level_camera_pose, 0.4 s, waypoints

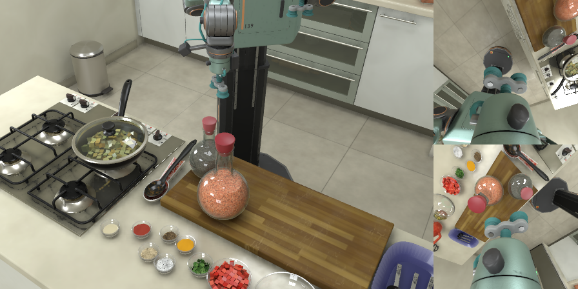R 14 611 959, 0 100 0, -38 0 92, 40. L 245 506 1201, 0 100 0, -98 0 -21, 40. Camera 999, 1 64 77, 100 -1 0
R503653490500600500462500592040 L561627550500600500402500479040

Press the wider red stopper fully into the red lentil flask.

R503653489500600500462500593040
